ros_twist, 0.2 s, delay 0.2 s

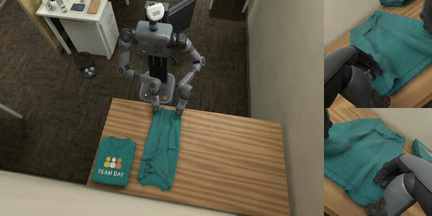R 533 111 37, 12 11 -99, 99 9 13, 41, tips 17 18 124, 26 76 125, 6 76 124, -15 76 121. L 530 284 35, 12 -12 -98, -98 12 -14, 42, tips 17 -17 124, 26 -76 124, 6 -75 124, -15 -76 121. Base. Camera 1208 262 1557, -41 -7 -91, -16 99 0

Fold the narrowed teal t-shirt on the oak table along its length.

right_twist: {linear: {x: 0.000, y: 0.000, z: -0.017}, angular: {x: -0.01, y: 0.03, z: 0.00}}
right_gripper: {position: 0.041}
right_thumb: {thumb_x: 0.000, thumb_y: 0.000, thumb_z: 0.000}
right_index: {index_x: 0.000, index_y: 0.000, index_z: 0.000}
right_middle: {middle_x: 0.000, middle_y: 0.000, middle_z: 0.000}
right_ring: {ring_x: 0.000, ring_y: 0.000, ring_z: 0.000}
left_twist: {linear: {x: 0.000, y: 0.000, z: -0.018}, angular: {x: 0.01, y: 0.06, z: 0.00}}
left_gripper: {position: 0.042}
left_thumb: {thumb_x: 0.000, thumb_y: 0.000, thumb_z: 0.000}
left_index: {index_x: 0.000, index_y: 0.000, index_z: 0.000}
left_middle: {middle_x: 0.000, middle_y: 0.000, middle_z: 0.000}
left_ring: {ring_x: 0.000, ring_y: 0.000, ring_z: 0.000}
cmd_vel: {linear: {x: 0.000, y: 0.000}, angular: {z: 0.00}}
